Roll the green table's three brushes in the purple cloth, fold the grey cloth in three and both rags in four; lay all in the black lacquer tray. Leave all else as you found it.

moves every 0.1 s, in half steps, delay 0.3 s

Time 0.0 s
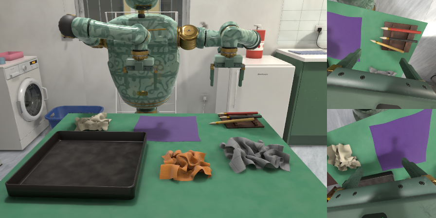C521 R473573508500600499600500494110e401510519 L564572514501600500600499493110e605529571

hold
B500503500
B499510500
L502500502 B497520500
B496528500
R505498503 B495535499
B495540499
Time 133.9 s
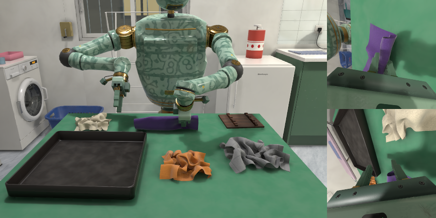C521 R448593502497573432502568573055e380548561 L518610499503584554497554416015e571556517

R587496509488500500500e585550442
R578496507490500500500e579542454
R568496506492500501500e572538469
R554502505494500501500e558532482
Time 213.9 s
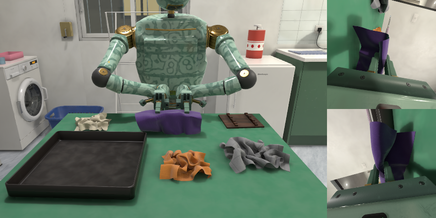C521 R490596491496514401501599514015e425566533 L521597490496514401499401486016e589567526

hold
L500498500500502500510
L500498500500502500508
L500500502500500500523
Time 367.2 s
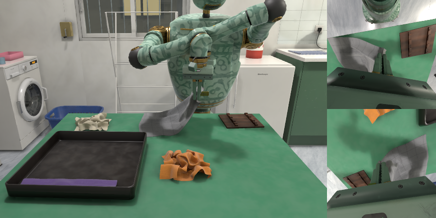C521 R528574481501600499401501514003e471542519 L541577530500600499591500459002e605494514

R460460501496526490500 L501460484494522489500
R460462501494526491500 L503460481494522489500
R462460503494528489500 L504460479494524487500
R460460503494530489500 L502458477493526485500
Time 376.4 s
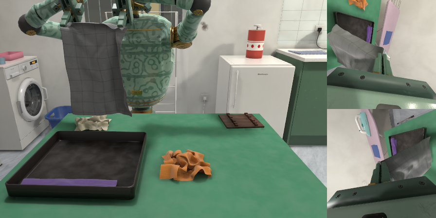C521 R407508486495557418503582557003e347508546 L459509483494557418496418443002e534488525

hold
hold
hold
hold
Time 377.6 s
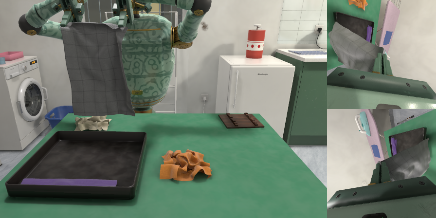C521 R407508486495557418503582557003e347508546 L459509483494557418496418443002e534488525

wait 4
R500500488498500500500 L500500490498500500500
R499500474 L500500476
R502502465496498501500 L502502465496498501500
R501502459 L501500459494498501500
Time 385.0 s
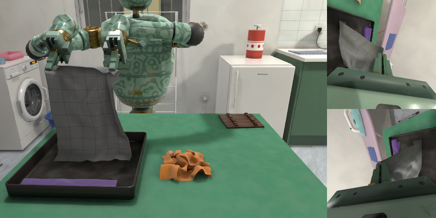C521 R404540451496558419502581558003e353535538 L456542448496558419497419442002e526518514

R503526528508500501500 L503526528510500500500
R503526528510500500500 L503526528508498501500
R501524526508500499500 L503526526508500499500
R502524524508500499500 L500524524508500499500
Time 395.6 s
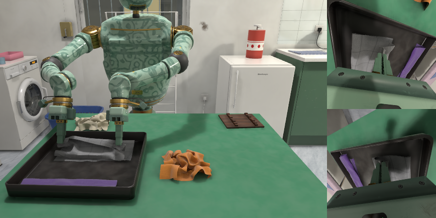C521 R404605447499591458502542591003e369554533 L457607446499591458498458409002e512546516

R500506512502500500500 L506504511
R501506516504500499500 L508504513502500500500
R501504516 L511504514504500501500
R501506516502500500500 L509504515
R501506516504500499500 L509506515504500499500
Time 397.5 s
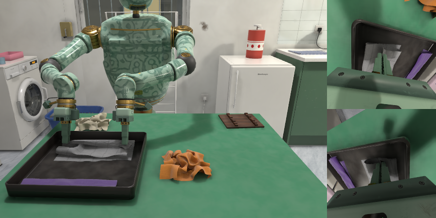C521 R405609456499593462502538593003e365557536 L461611453499593462497462407002e520548516

R499500504512500500500 L503500506512500498500
R499500506510502500504 L503500506510498498510
R499498506506502501500 L501498506506500499505
R499498504504500501505 L501498506504500499507
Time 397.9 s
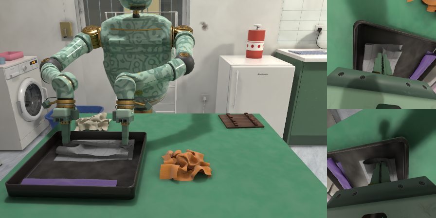C521 R405610456500595470502530595003e367556535 L461611454498595470497470405002e518548516

R501498506 L501498506
R501498506502500500504 L499498504502500502506
R501498506502500500500 L499498506502500502500
R501498506502500500505 L499500506502500500505
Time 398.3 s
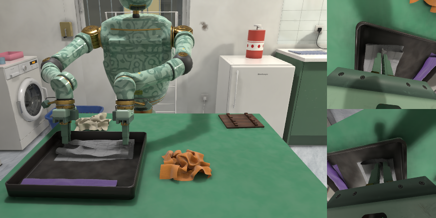C521 R405610457499597475503525597011e369555534 L462611455500597475497475403009e516548516

R501500506 L501500506502500500500
R499498506502500500500 L501498508502500500500
R499494508 L501494508502500500500
R501490508502500502500 L501492506502500500500
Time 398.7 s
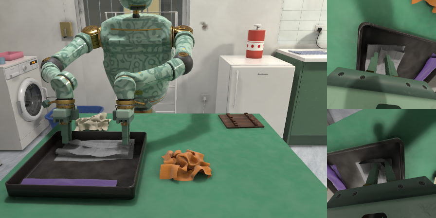C521 R405610459500597477503523597020e368555534 L462611456499597476497476403020e516548516

R501488508 L499486508502500500500e505486495
R501484508502500500500 L499482508
R501480508 L501480508502500500500
R502476510 L502478510
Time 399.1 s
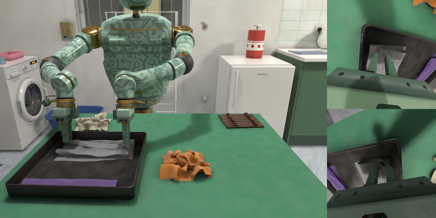C521 R405609460499598478503522597020e368554534 L462610458500598478497478403020e517548516

R500476512 L502476512
R500478514502500500503 L500476514500500500503
R501476516 L501476516
R501474516500500500504 L501474518
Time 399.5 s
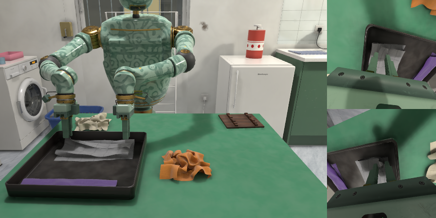C521 R406605462499598479503521598020e366553534 L462606459500598479497479402020e519545515

R501472516 L501472518
R503470516500500500508 L501470516502500500505
R502466514 L502466512
R500462512502500500504 L502460512500500500504
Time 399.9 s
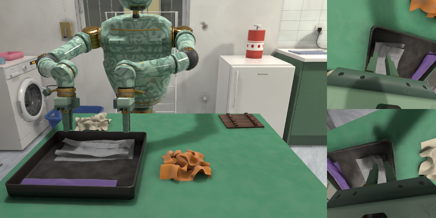C521 R406600465499598479503521598020e363551535 L462601463500598479497479402023e522542514

R500458510 L500458512
R502454512500500500504 L500452510500500500504
R500456510 L502452510
R499460508500500500504 L502456510500500500504
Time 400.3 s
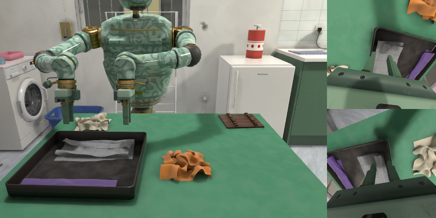C521 R406593468500598479503521598032e360547535 L463594466500598479497479402032e525538514

R501464508 L499464508
R501474506 L501472506
R500486502 L501484504
hold
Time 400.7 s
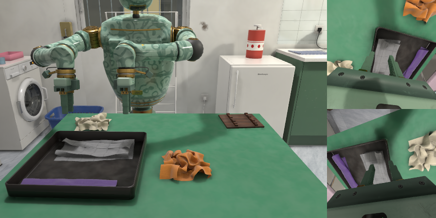C521 R406583470500598479503521598040e359542535 L463584468499598479497479402040e527532513

R500498502
R500498502
R500500500500500500514 L500500502502500500513
R504508497502500500500 L500508500
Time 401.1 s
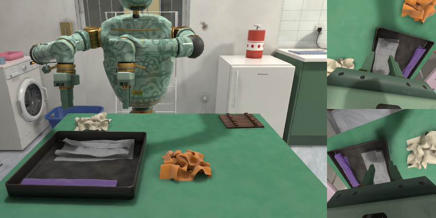C521 R406580471500598479503521598040e358540535 L463580468499598479497479402040e527530513

R508516497506500501514 L497516496504500501514
R511522496508500501500 L499522492508500501500
R511524494508500499514 L499526492510500500514
R513528492508500499500 L499530492508500499500
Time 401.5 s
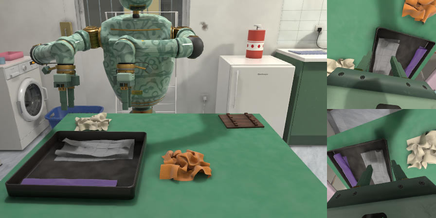C521 R407581470500598480503520598065e359540535 L463581468500598480497480402065e527530513

R513530492508500501513 L497532492508500499513
R513530494508500501500 L499534492508500501500
R513532494508500501514 L499534494508500501513
R511534494 L499534494
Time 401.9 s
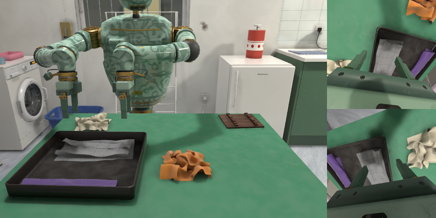C521 R409587468500599487503513599092e364542532 L462588466500599487497487401092e523534513

R507534495502500500500 L499534496502500500500
R506534497 L500536498
R506536499500500500500 L500538498
R504538499 L500538498
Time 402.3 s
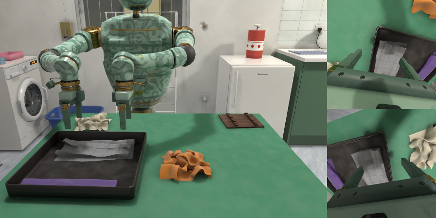C521 R412595467500600492503508600107e369545530 L462596464500600493497493400106e518538514

R504538497 L500538498
R502536500 L500536498
R502532500 L500532500
R500526502 L500524502
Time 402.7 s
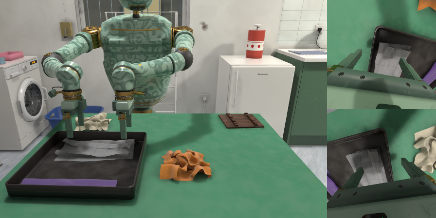C521 R413603466500600493503507600107e372549530 L462604464500600493497493400106e516543515

R500520502 L500520502
R500516502 L500518502
R500514502 L500516500
R500512500 L500512500
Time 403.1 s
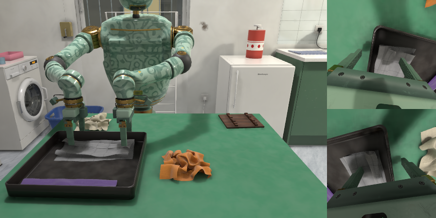C521 R413610466500600493503507600107e374553531 L462611463500600493497493400106e515547516

R500508500 L500508502
L500504502
hold
hold
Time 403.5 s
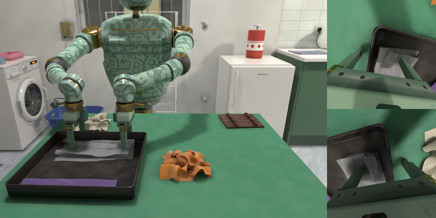C521 R413613466500600493503507600107e374555531 L462614463500600493497493400106e514549516

R501500504500500500493 L501498504500500500494
R501500508500500500487 L501498506500500500487
R499498508 L499500508
R499498508500500500495 L499500508500500500495
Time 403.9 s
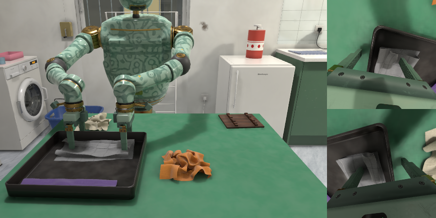C521 R413614466500600493503507600107e375555531 L462615464500600493497493400106e514549516

R501498508 L501498508
R501498508500500500495 L501498508500500500495
R499498508 L501498506
R499498508500500500494 L499498506500500500495
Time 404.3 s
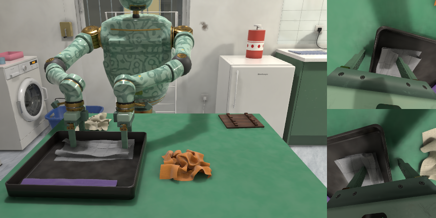C521 R413614467500600493503507600089e373555532 L462615465500600493497493400088e515549516

R501496506 L499496508
R501496506500500500495 L501494508500500500495
R501496508 L501494506
R499496508500500500494 L501494506500500500494
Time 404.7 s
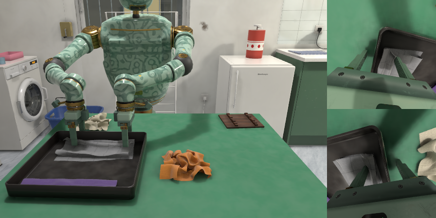C521 R413613469500600493503507600079e372555532 L462615466500600493497493400078e516549516

R499496506 L501494508
R501496506500500500495 L501494508500500500495
R501496508 L501496508
R499494508500500500495 L499496508500500500495
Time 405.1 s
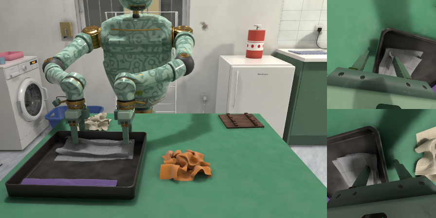C521 R413613470500600493503507600068e371555533 L462614468500600493497493400068e518549516

R499494508 L499494508
R501496508500500500495 L501494506502500500495
R501498506 L501496506
R501498504 L499496504
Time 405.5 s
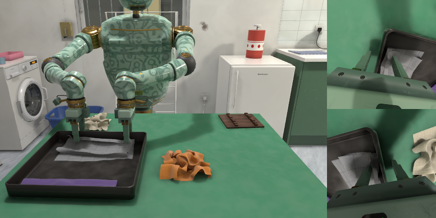C521 R413612471500600493503507600058e370555533 L462613469500600492497492400058e519549516

hold
R500498502 L500498502
hold
hold
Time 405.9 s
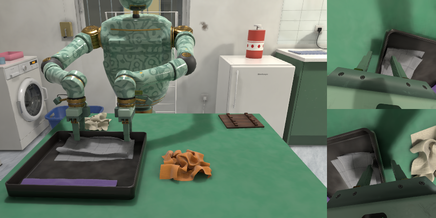C521 R413612472500600493503507600053e369555534 L462612470500600493497493400053e520548516

R500494502500500500497 L500496502498500500497
R501490504 L501492504e506490497
R501488504 L501488504
R499486504 L501486504
R499482504 L501484504
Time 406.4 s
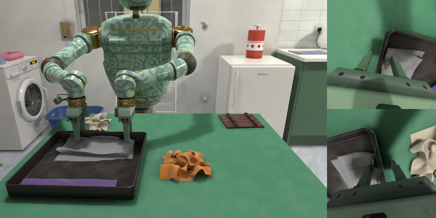C521 R413611472500600493503507600050e369555534 L462612470500600493497493400050e520548516

R501476504 L501478504
R503472504 L499472504500500500497
R500470502500500500496 L500470502502500500495
R500466498 L500466498
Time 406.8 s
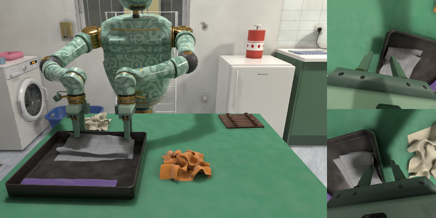C521 R413608473500600493503507600050e367553534 L462609471500600493497493400050e522546515

R499464494500500500497 L499462496
R501462492 L499460492
R500460490 L500462490500500500495
R500464490 L501466492
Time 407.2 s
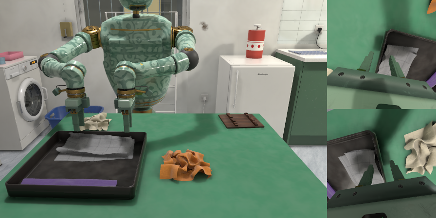C521 R413602473500600492503508600046e367550533 L462603471500600493497493400045e522542514

R501472492 L499474494
R499484496 L499484496
R500494500500500500497
hold
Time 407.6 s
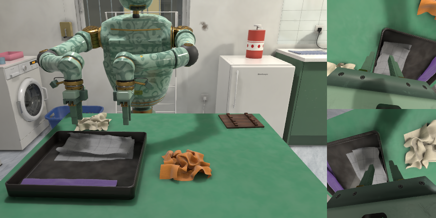C521 R413594471500600493503507600042e367545531 L462595469500600493497493400040e522538514

R500500502
hold
hold
R497504492498500500491
